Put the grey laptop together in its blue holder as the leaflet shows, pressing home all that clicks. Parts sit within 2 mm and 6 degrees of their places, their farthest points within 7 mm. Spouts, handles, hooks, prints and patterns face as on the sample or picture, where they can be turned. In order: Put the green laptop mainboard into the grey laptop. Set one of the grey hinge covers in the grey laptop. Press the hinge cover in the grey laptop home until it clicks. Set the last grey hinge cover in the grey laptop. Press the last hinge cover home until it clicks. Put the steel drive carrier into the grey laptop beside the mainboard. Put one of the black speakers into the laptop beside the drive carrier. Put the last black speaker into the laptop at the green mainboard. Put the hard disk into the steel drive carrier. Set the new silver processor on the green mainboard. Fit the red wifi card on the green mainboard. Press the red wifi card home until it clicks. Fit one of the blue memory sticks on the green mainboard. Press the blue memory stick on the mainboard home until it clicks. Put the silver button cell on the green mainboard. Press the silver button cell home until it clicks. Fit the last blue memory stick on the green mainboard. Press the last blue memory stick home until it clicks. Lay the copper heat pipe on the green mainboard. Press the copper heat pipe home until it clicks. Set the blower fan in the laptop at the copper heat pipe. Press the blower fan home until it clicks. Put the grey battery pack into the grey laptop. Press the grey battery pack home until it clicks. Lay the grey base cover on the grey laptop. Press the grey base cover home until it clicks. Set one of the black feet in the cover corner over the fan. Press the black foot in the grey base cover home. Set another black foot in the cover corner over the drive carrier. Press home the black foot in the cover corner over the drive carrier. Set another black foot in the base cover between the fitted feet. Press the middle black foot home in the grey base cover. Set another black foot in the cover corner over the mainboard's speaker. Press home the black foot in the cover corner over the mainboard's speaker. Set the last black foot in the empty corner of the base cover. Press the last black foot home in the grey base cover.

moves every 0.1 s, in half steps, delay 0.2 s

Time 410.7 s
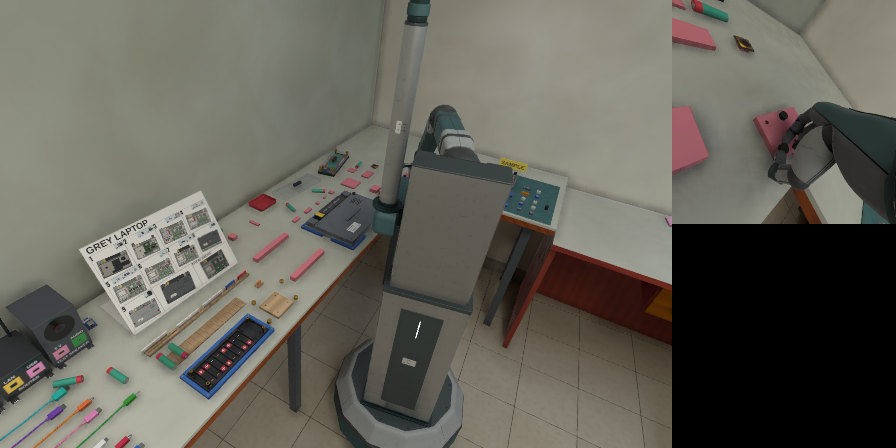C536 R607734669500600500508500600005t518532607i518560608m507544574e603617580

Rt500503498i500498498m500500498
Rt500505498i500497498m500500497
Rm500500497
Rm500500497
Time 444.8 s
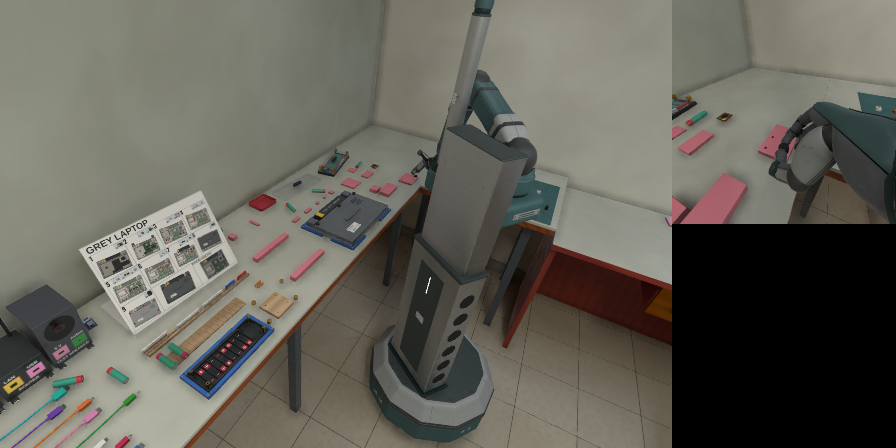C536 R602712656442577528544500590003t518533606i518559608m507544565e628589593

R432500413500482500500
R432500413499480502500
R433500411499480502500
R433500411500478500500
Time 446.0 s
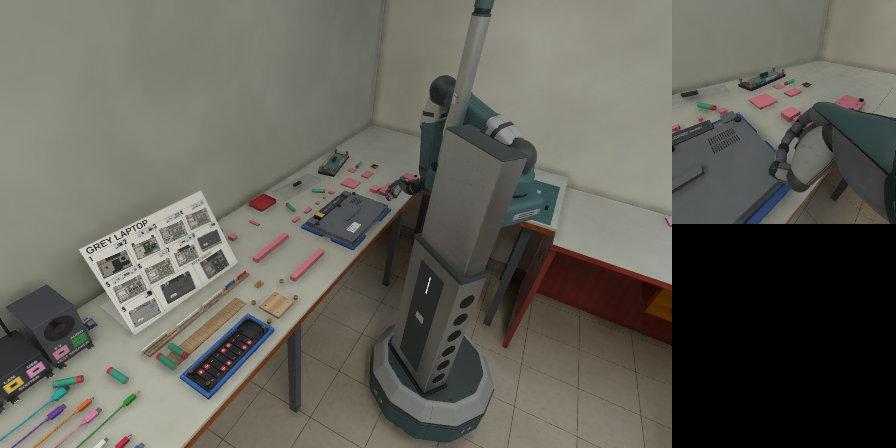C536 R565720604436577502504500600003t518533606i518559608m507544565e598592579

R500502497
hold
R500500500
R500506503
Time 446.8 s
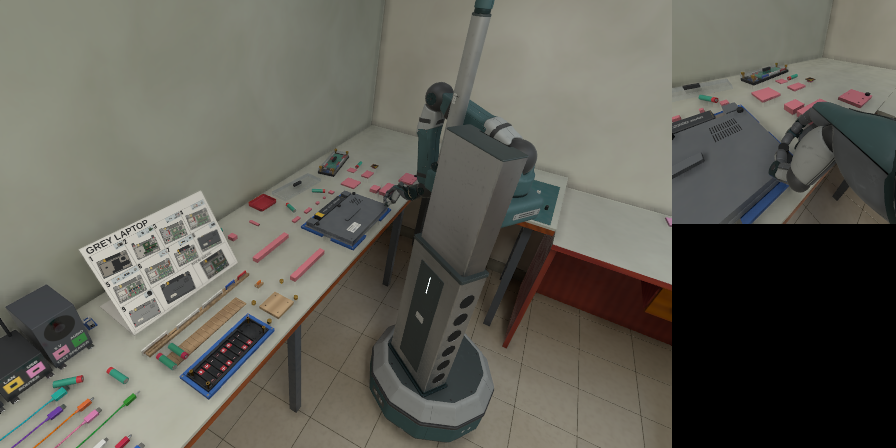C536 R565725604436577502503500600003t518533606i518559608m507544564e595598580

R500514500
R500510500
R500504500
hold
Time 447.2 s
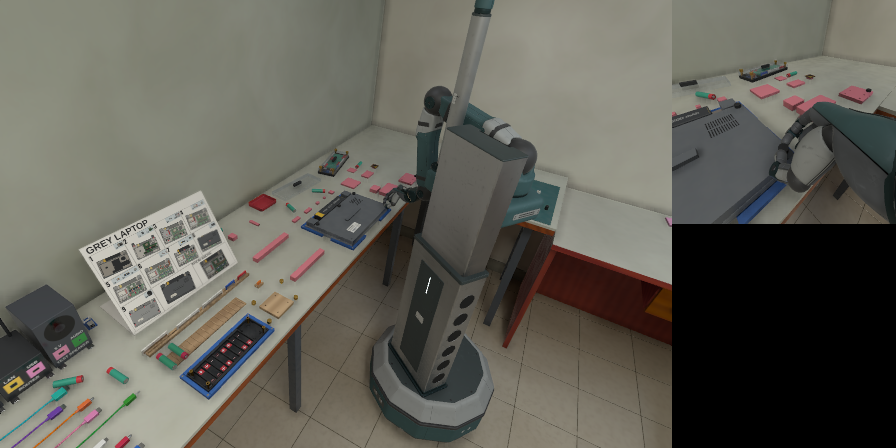C536 R565728604436577502503500600004t518533607i518559608m506545564e595602581

hold
R500500500i500498499
Rt500500499i500499500
Rt500498501i500502500
Rt500495501i500504500
Rt499494500i499508499m500499503
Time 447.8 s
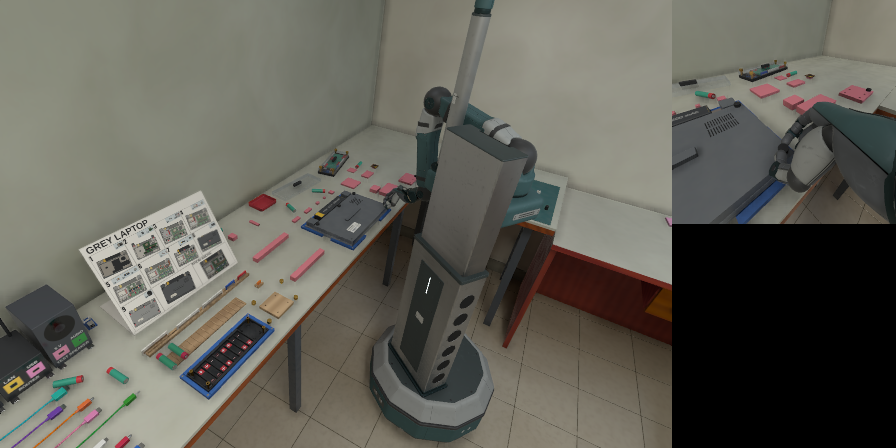C536 R565729604436577502503500600004t518533607i518559608m506545564e595602581

Rt499494500i499506500m500499505
Rm500500506
Rt500498500m500500506
Rm500500505
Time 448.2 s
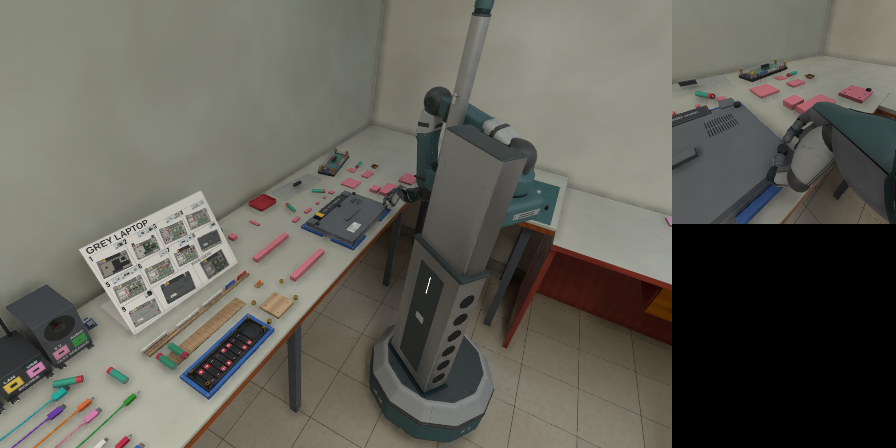C536 R565729604436577502503500600013t517527607i518565608m506544567e595602581

hold
Rt500501500m500500502
Ri500499500
Rt500502500
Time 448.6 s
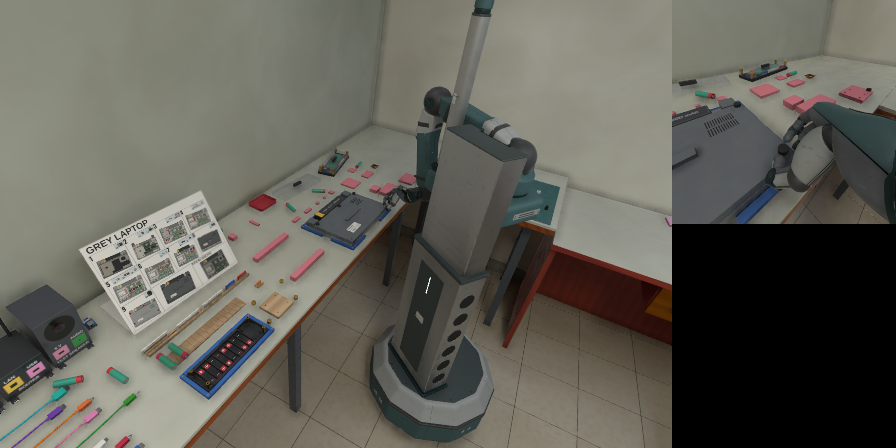C536 R565729604436577502503500600014t517526607i517566608m507544574e595602581

R500494500
R500486500
R500482500501498498500t500505500i501494500
R501484498503494492500
R500486500506488485500i501494500
R500490500508482479500t500503500i500494500
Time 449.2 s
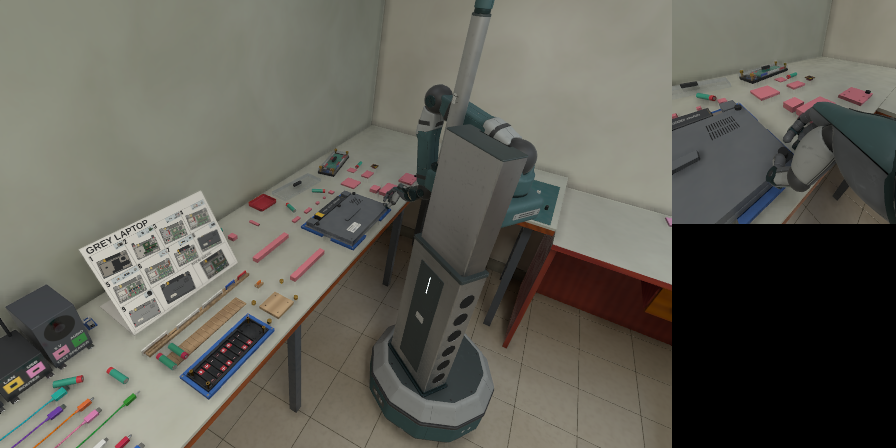C536 R565726604436577502503500600011t517528607i518564608m507544574e595600581

R498490499508478474500i500494500
R498490499508476471500t500502500i500494500
R497490500508474471500t500503499i501494499
R500494500510474472500t500504499
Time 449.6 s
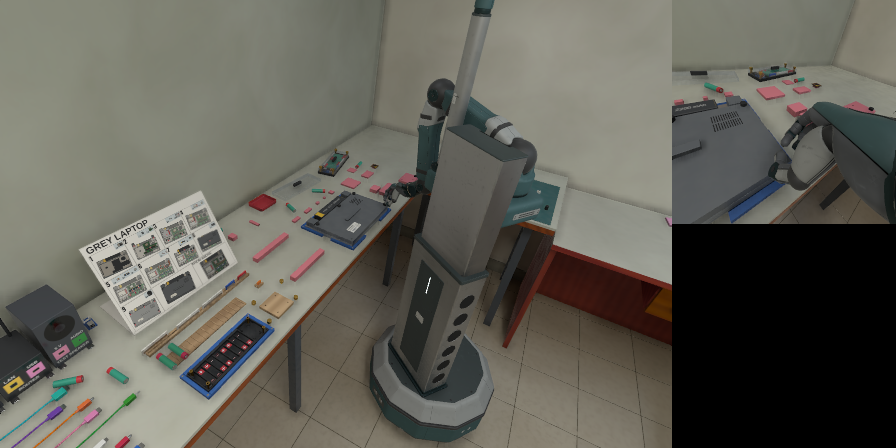C536 R565724604448585499490495599002t517533607i518556609m507544574e596594579

R500498500510472472500t500504499
R498502499508472474500t500504500
R498506499508472474500t500503500
R498506499507472476500t500504500
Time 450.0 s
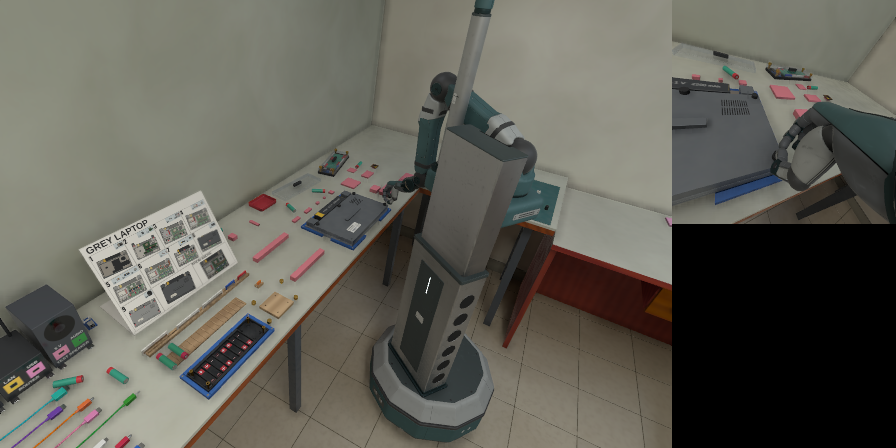C536 R566723604467594497470493595000t517536606i519551608m507544574e597589577

R498506499506476477500t500505500
R498504499505480482500t500502500
R500508500504486488500t501502499i501497499m500500499
R501516498m500500497
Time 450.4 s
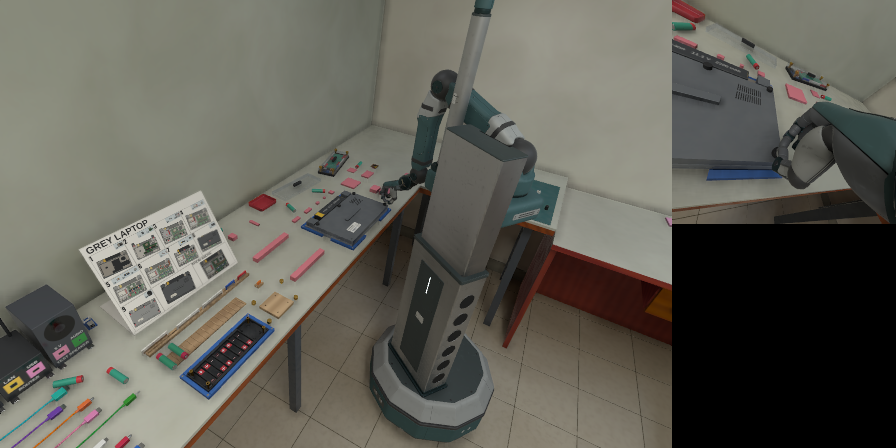C536 R566725604485599497450495587000t517540607i519551608m507544574e597587576

R500522497500498497500i500497498
R498522499m500500497
R498530499t500504498i500496498m500500497
R500536500t501506498i501495498m500500497
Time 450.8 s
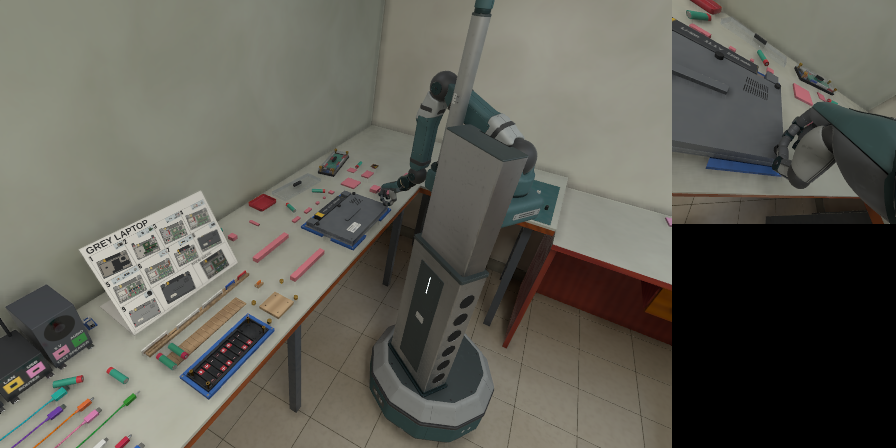C536 R566727604491600498444496583000t518540606i520551607m507544572e596588576

R501538498t501506499m500500497
R501538498498500499500m500500497
Rm500500497
Rm500500497
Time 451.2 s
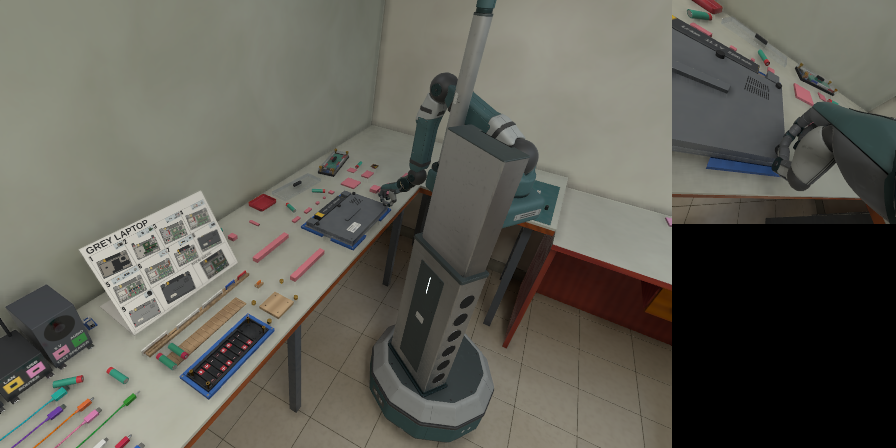C536 R566728604490599499444495583000t518539603i520550604m507544568e596590577

Rm500500497
R501522498t501505501i500498502m500500499
R500498500t500498503i499505503m500500504
R503466507498502499500t500491503i498514503m499501507
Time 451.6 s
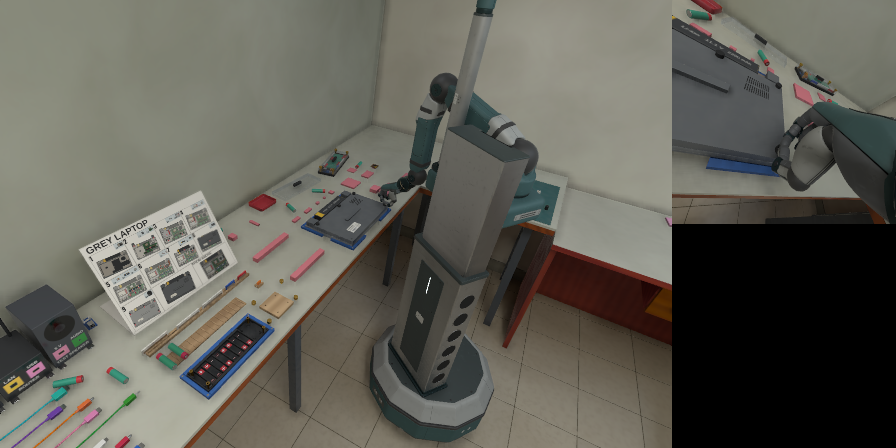C536 R566728604490599499444495583000t518539603i520550604m507544564e596590577

R510428517500504500500t500488502i498516502m499501508
R526418536501508498500i498512501m500500506
R542444562501514498500m500499504
R552474583500518497500m500499501
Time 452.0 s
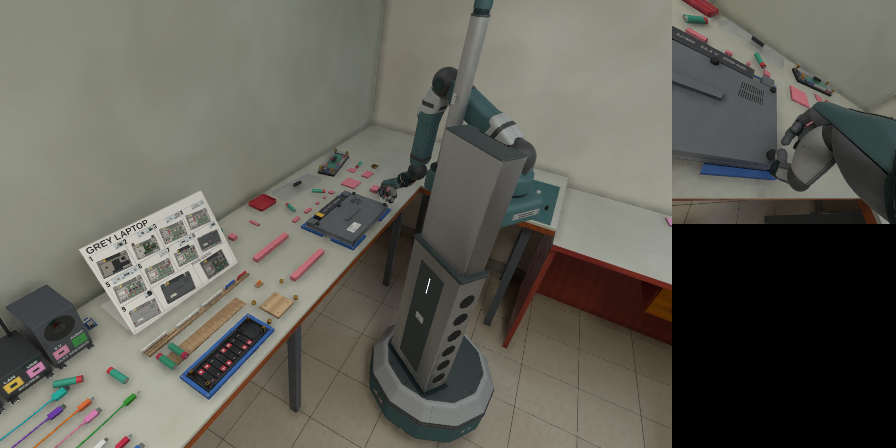C536 R567721606491600498445497584006t518532606i518562607m506545570e599582574

R558490592500518497500m500500501
R562496593501518496500
R565500592501518496500t499499500
R562500593502516497500
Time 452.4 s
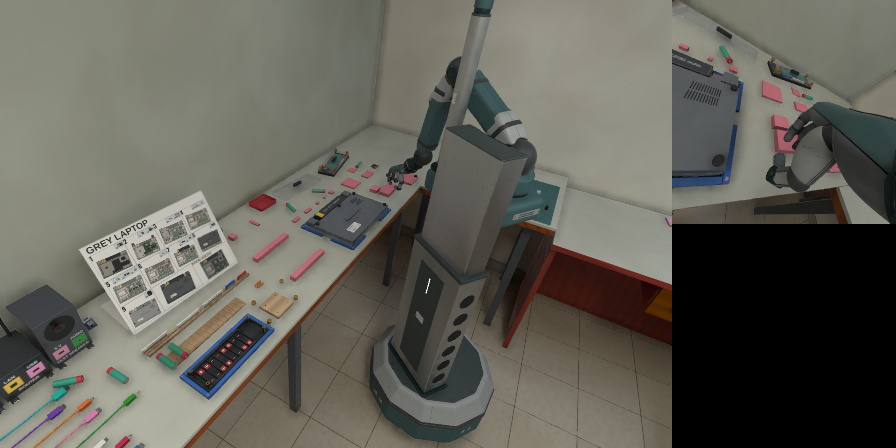C536 R577713621493600499456497590013t518528606i517567608m506544574e609576577

R561500594502516497500
R562500593500516497500
R565500592500514497500
R565500592501512496500
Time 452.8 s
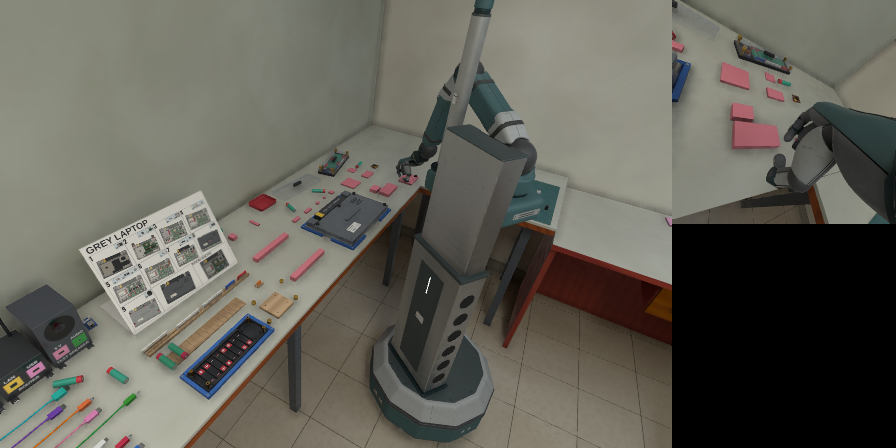C536 R589713641495600500467498594014t517527606i517567608m506544574e618579584

R562500593502512497500
R562500593501512498500
R563500591500512497500
R562506590500510497500
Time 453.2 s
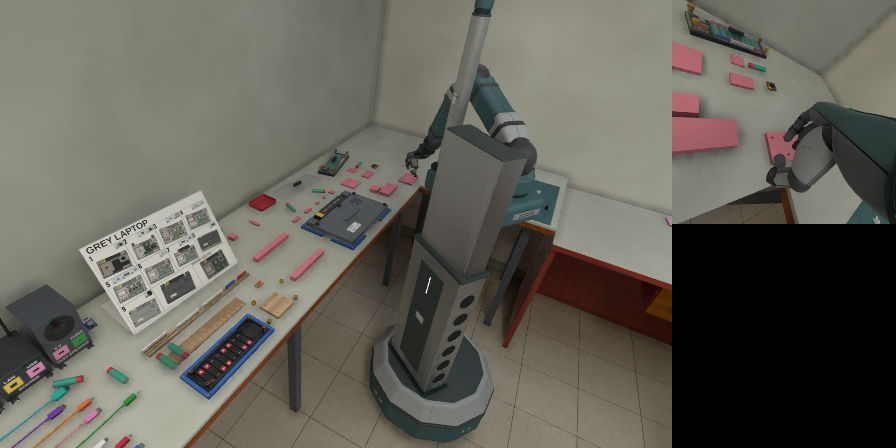C536 R602713660497600500476499597014t517527606i517567608m506544574e626584590

R558514585502508497500
R546524567501506498500
R529530542501504498500
R513526519
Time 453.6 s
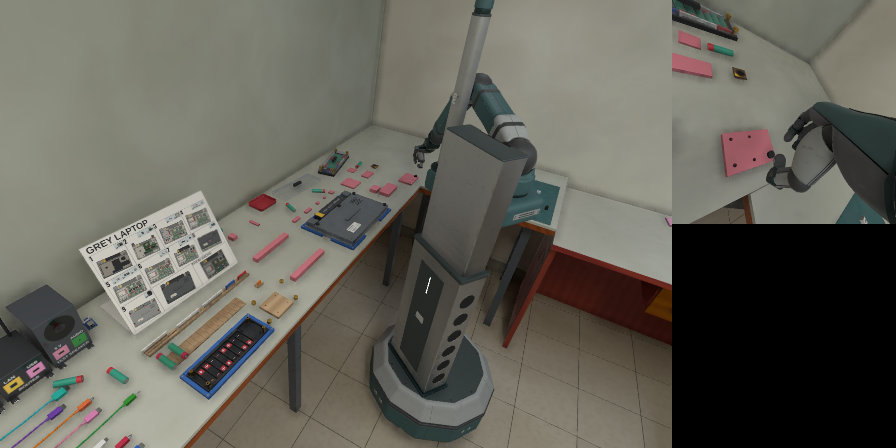C536 R614714679499600500484500599014t517527606i517567608m506544574e633594596

R505514506
hold
hold
hold
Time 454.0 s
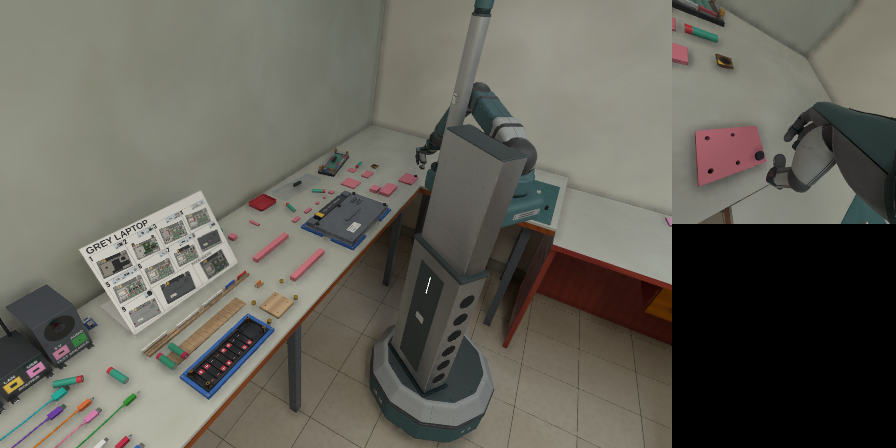C536 R618719685500600500486500599014t517527606i517567608m506544574e635601598

R497522498
R492542497
R490550498500498500500
R491544499
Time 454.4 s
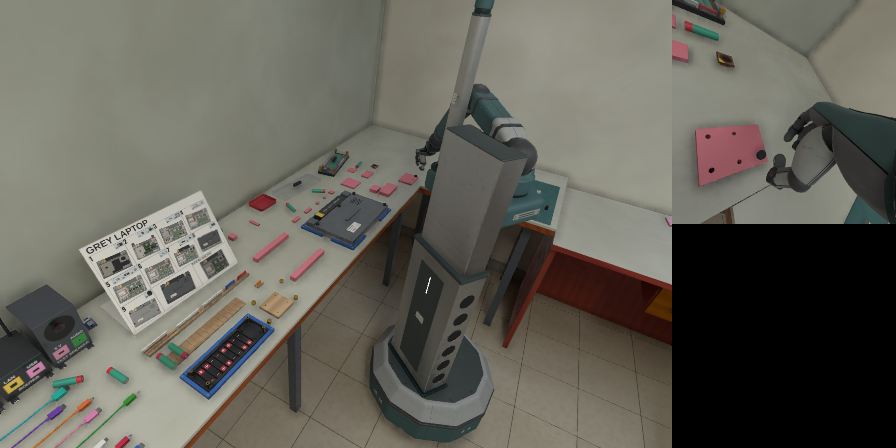C536 R618722685500600500485500599014t517527606i517567608m506544574e635603598

R497536498
R498528499
R500524500
R500522500
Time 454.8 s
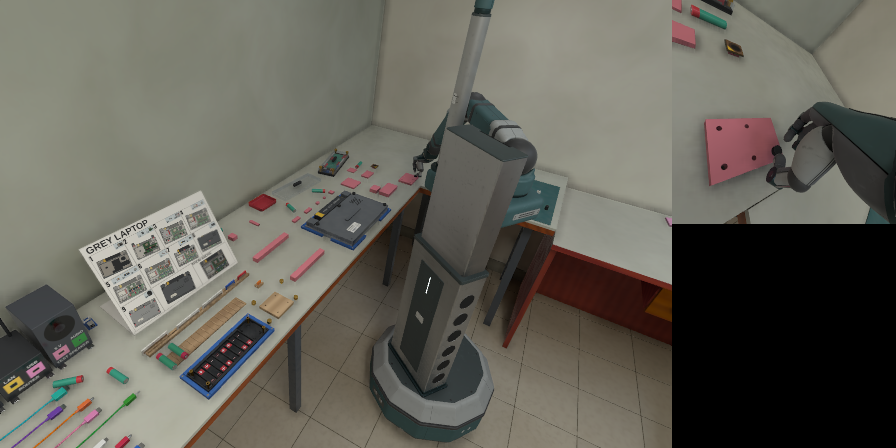C536 R617731685500600500485500599014t517527606i517567608m506544574e634611600

R501514498
hold
hold
Rt501505500i501495500
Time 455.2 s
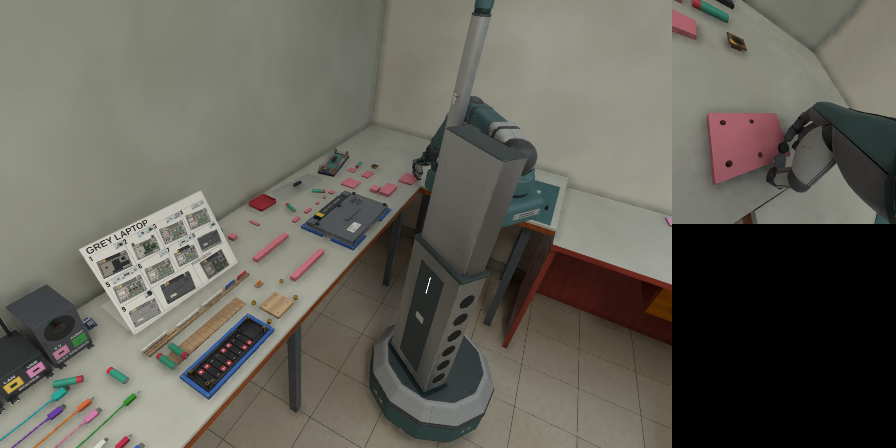C536 R616734685500600500485500599014t517527606i517567607m506544574e633614600

hold
hold
Ri500496500
Ri500496500
Rt500498500i500501500
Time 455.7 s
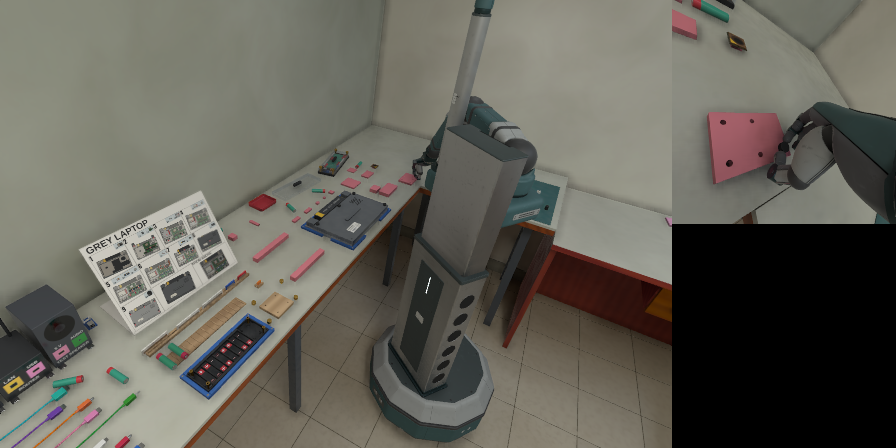C536 R616734685500600500485500599007t518531606i518563607m506544574e633614600

Rt500499500i500499500m500500499
Rt500502499i500497499m500500497
Rt500502499i500497499
Rt500503499i501496499m500500497
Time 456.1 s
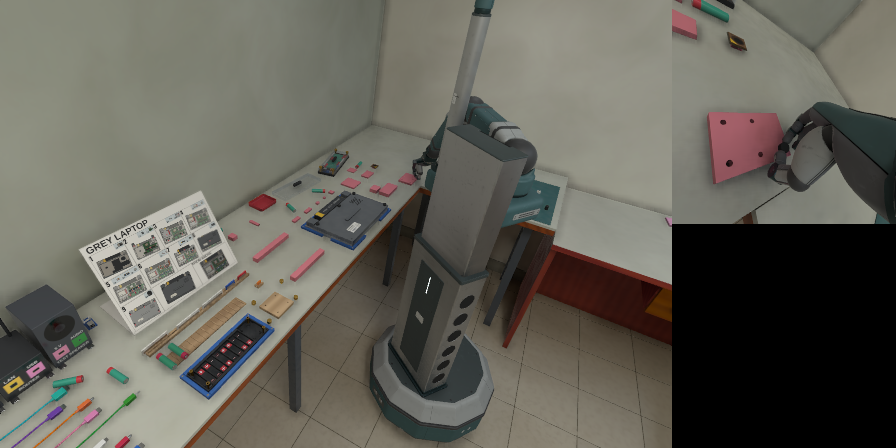C536 R616734685500600500485500599007t518531606i518561607m506544574e633614600

Rt500503499m500500497
Rm500500497
Ri500496499m500500497
R498498499m500500497
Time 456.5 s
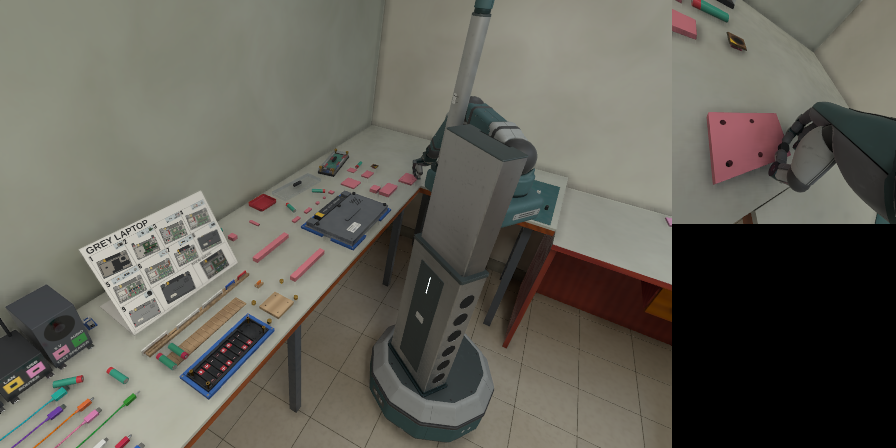C536 R616734685500600500485500599004t518533605i519560607m506544570e633614600

R500490500m500500497
R501476498i501495498m500500497
R501460498t500503499m500500497
R500442500i501495498
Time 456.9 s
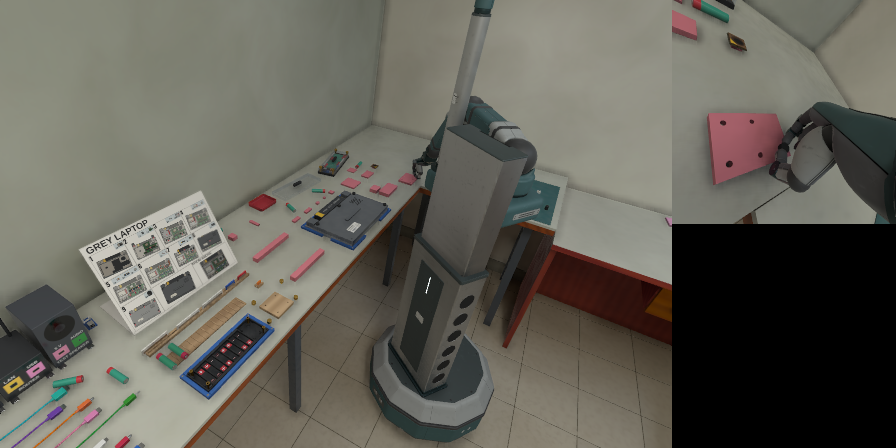C536 R616734685500600500485500599003t518534606i518560608m506544567e633614600

R500420500m500501498
R500418500
R500434500
R500460500
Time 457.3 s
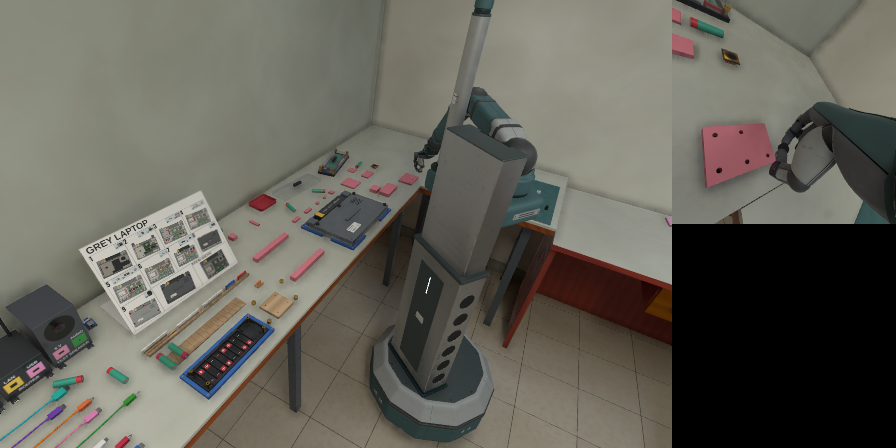C536 R616722685500600500485500599003t518533606i518559608m506544563e634603599

R500482500
hold
hold
B500500501
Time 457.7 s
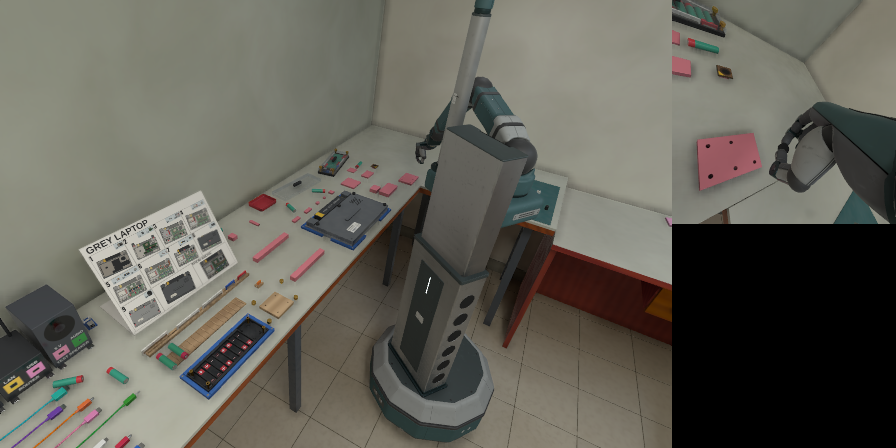C536 R616712685500600500485500599004t518533606i518559608m506545563e634596596

B500500506
B499500517
B498500530
R496500499 B497500541
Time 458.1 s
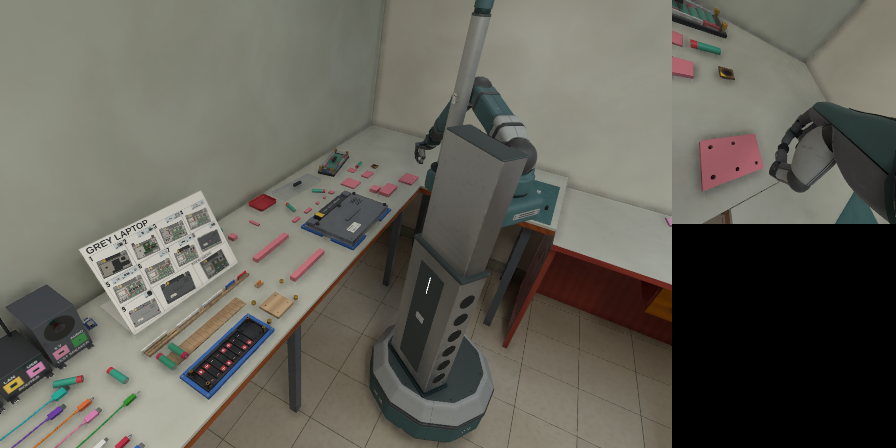C536 R615712684500600500483500599004t518533606i518559608m506545563e634596596

B497500550
B497500559
B496500567
R499500499 B496500573
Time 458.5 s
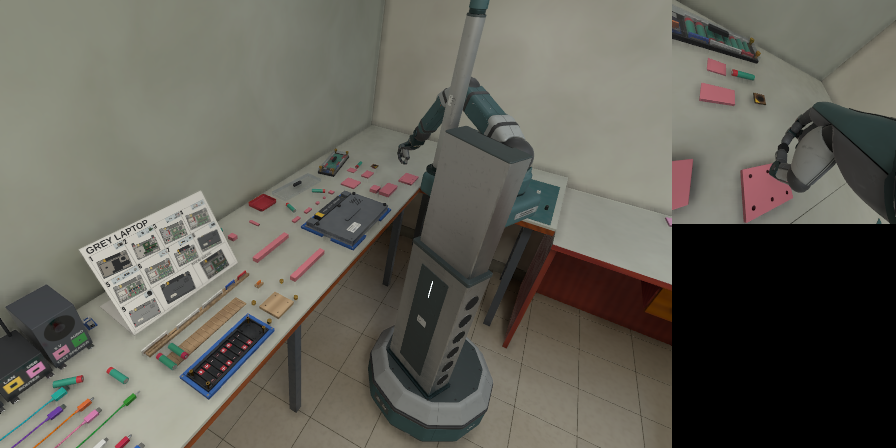C536 R590712680500600500471500596004t518533606i518559608m506545563e622596595

B496500576
B496499579
R500498500 B496499579
B496499576
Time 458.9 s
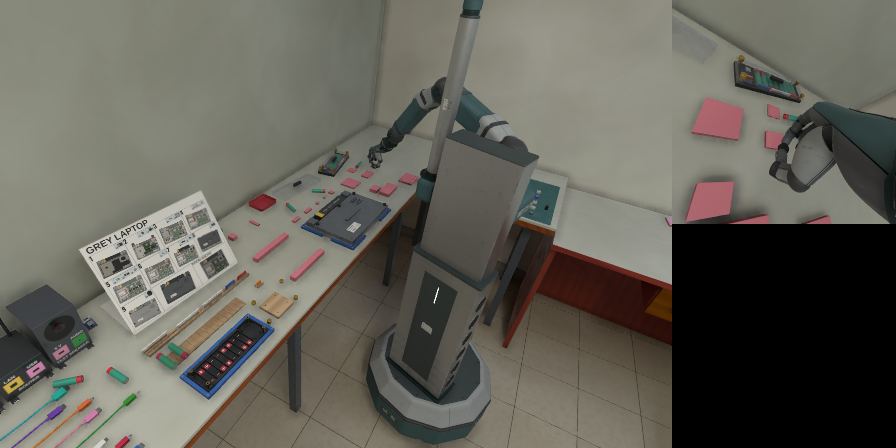C536 R552713665500600500450500587004t518533606i518559608m506545563e603596590

B496499572
B497499566
R502500499 B497499559
B498499551
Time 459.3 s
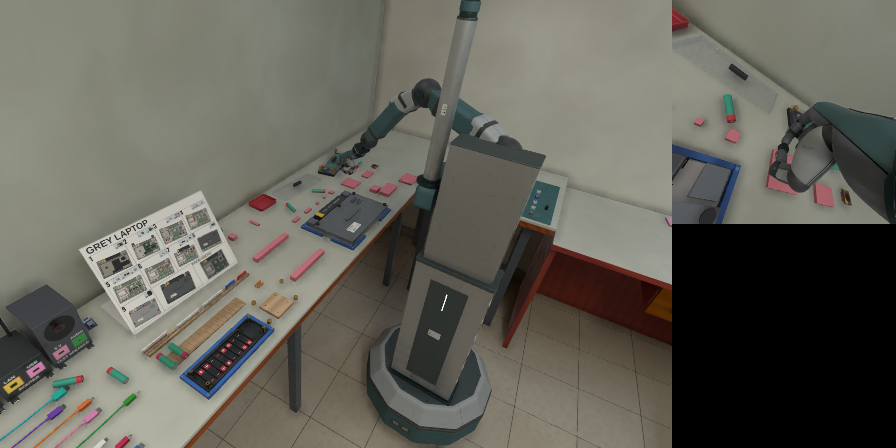C536 R518712642500600500432500574004t518533606i518559608m506545563e584596580

B498499540
R502498501 B499499528
B500499516
R502500501
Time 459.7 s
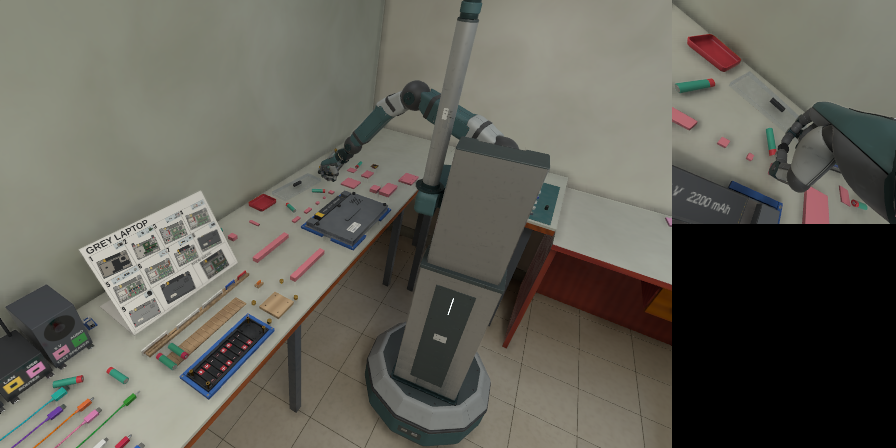C536 R500712625500600500423500564004t518533606i518559608m506545563e572596571

hold
R500500500
hold
hold
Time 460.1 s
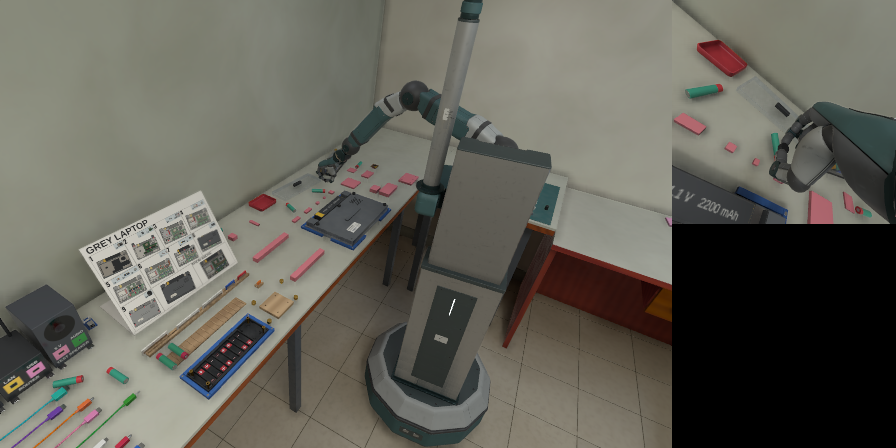C536 R498712623500600500422500563004t518533606i518559608m506545563e571596570

hold
R509500475500498500500 B500500500
R519500447500496500500
R527498418500492502500
R533498400500490502500
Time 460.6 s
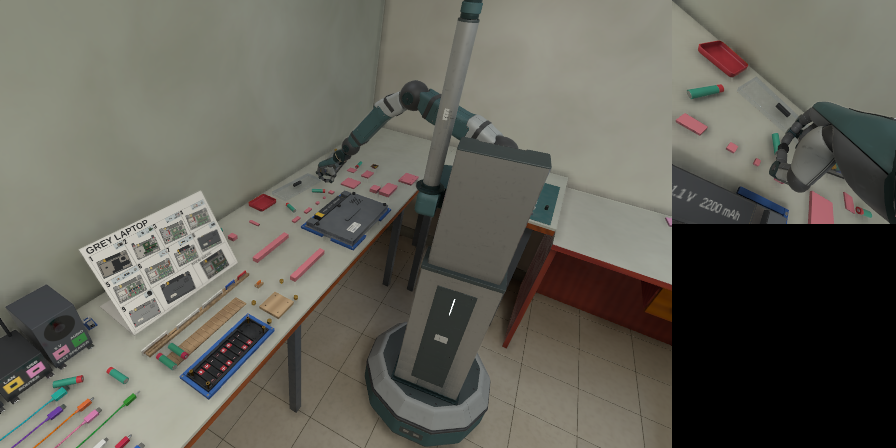C536 R499713621500600500422500562004t518533606i518559608m506545563e571595569

R536500396498490500500
R536500394498488500500
R536500392498488500500t501503499
R536500392498486500500
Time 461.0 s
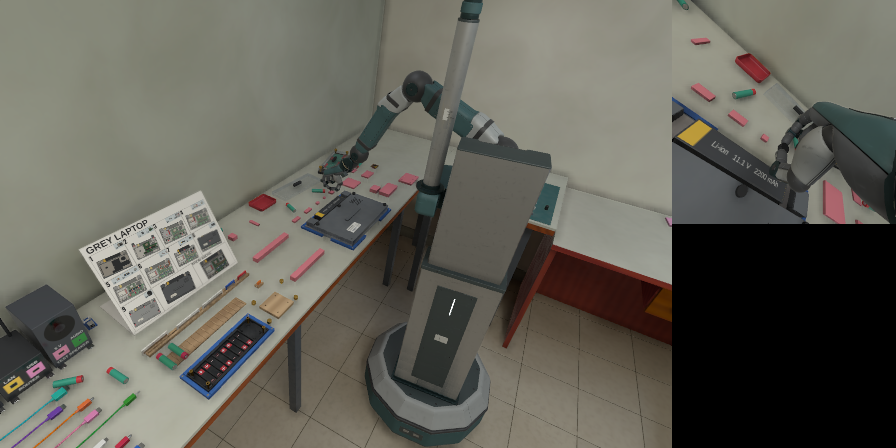C536 R506712602499600500418499557004t518533606i518559608m506545563e571585563

R534500392498486500500
R534500392498484500500
R536500392498484500500
R535500392498482500500
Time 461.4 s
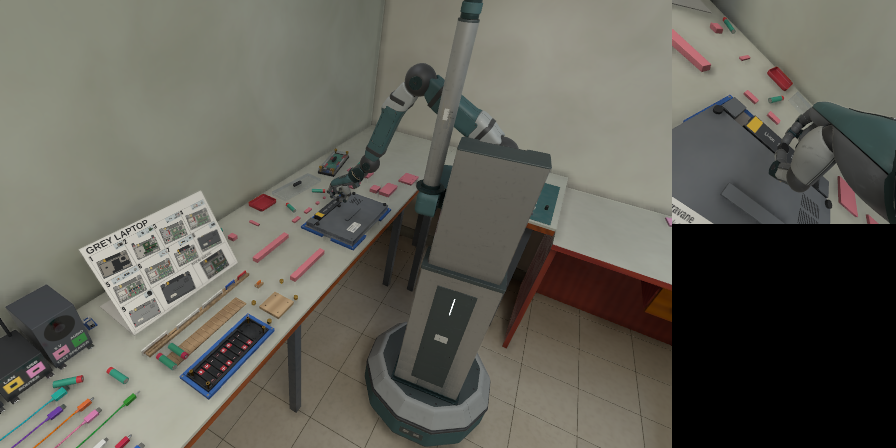C536 R513712580498600500413498549004t518533606i518559608m506545563e570578554

R533502390498482500500
R534508392498480500500
R531526401498482500500
R527542416498484500500
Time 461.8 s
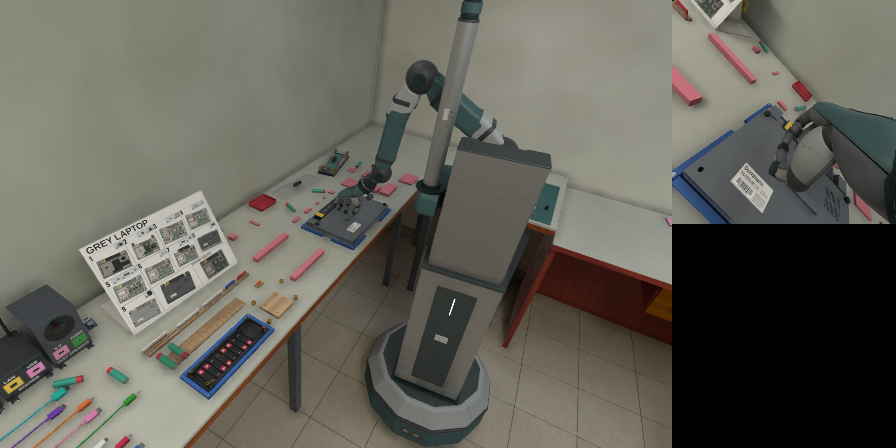C536 R521712558497600499407498537004t518533606i518559608m506545563e568574544

R517550445498488500500
R506544472t500501500i500496498m500500501
R502526489i500497499m500499502
R501510496m500499503
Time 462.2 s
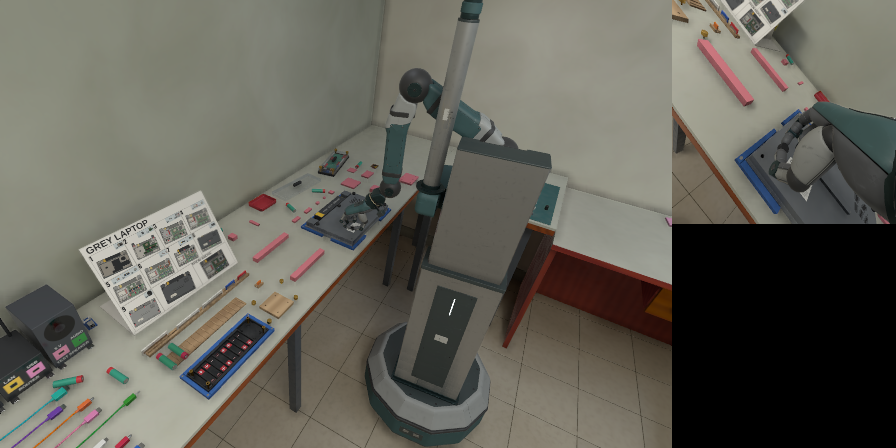C536 R527720541497600498404498526004t518533606i518559608m506545563e562580537

Rm500499503
Rm500500503
hold
R498508500
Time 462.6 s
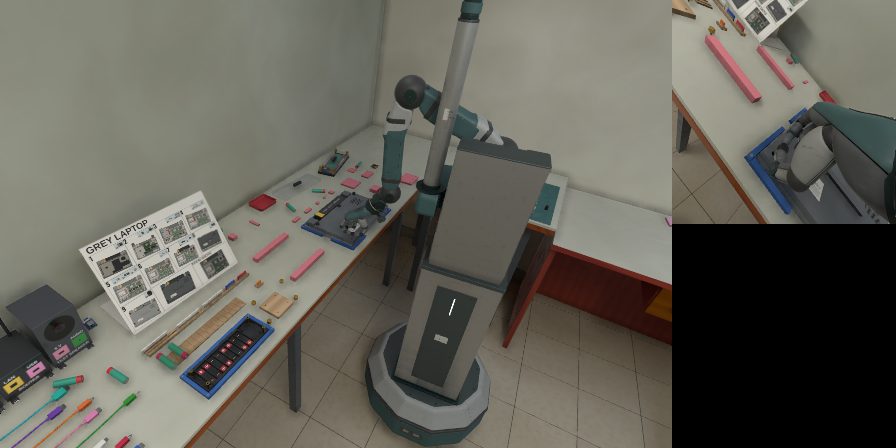C536 R527723540497600498403498526004t518533607i518559608m506544566e560583536

R498518500
R498520500
R498514500
R500512500
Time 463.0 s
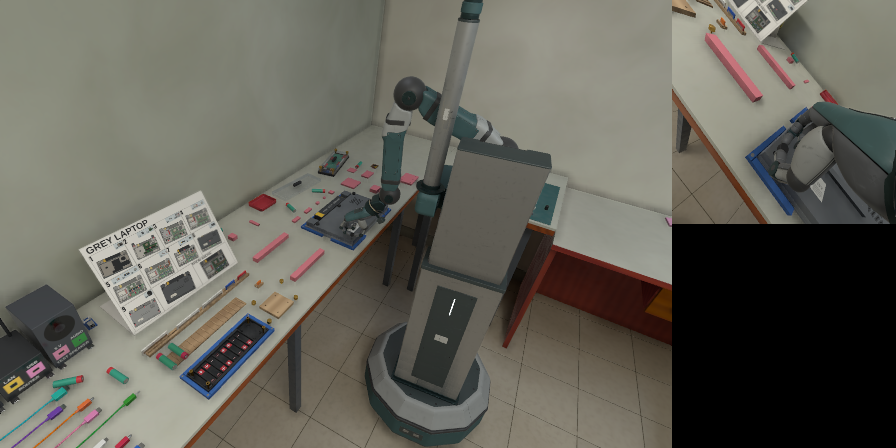C536 R527725540497600498403498526004t518533607i518559608m506544567e559585537

R502512500
hold
R500502500
hold
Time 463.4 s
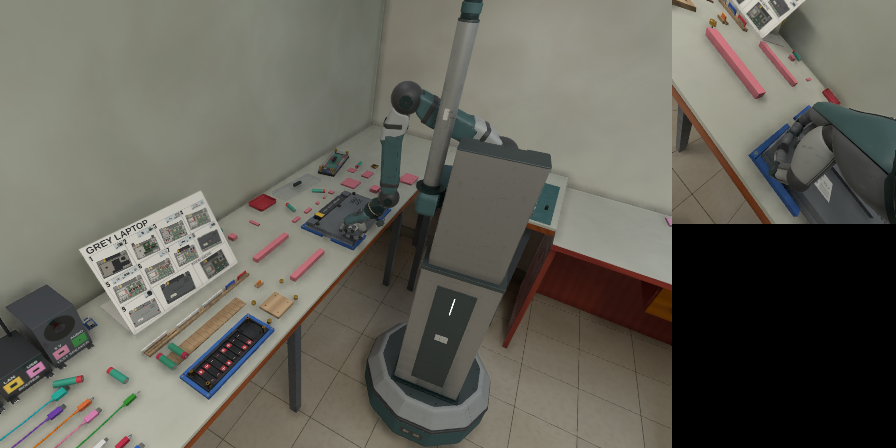C536 R526728540497600498403498526004t518533607i518559608m506544567e558588537

hold
Rt500501500i500499499
Rt501500500i500499500
Rt500498500i500502500
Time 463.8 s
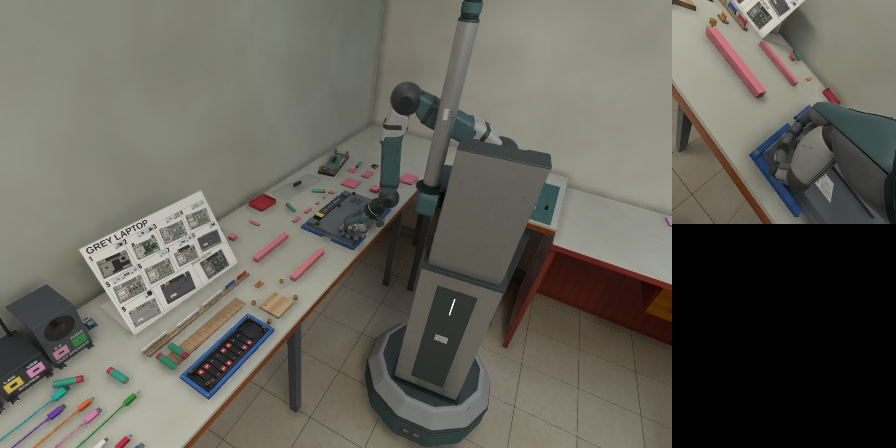C536 R526729540497600498403498526004t518533607i518559608m506544567e558588537

Rt500495500i500504500
Rt499495500i499505500
Rt499497500i499505500m500500501
Rm500499504
